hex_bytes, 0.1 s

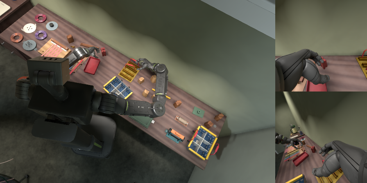R 108 1108 632, -81 58 -9, -11 0 99, 46, tips 13 10 105, 20 69 106, 5 69 106, -8 34 55, -18 33 50. L -206 1194 763, 46 89 -1, -4 1 -100, 38, tips 13 -14 105, 20 -65 105, 5 -65 105, -8 -34 55, -18 -33 50. Base. Camera 1370, 9 93 36, 100 -10 0

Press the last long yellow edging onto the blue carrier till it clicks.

7F87FB7F98008008006C580080080080080080080080080080080080080080080080A8038038008008008718008008008008008008008008008008008008008008007D57357C0
